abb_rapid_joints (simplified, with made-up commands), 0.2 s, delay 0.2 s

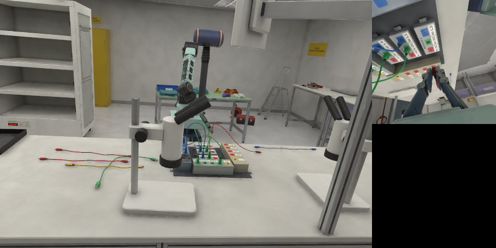R joints 0 14 -7 119 45 61 55, 427 123 154, 0 60 -80, -100 0 0, 12. Torso joints 429. Base. Camera 1759 -162 606, -95 10 -31, 8 99 8
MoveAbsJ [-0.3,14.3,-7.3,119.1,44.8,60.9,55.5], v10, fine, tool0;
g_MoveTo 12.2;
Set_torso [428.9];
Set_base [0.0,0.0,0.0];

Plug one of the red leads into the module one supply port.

MoveAbsJ [1.1,21.1,-6.2,121.8,49.7,54.7,46.9], v150, fine, tool0;
g_MoveTo 0.0;
Set_base [-0.1,-0.1,0.0];
